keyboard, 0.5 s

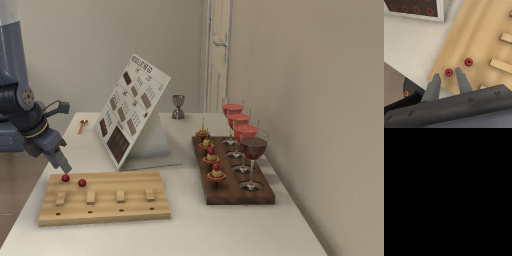R -319 464 1095, 32 87 38, 77 0 -64, 35. Base. Camera 1348, 1 31 95, 100 -3 0

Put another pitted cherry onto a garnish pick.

> d6 f24 w8
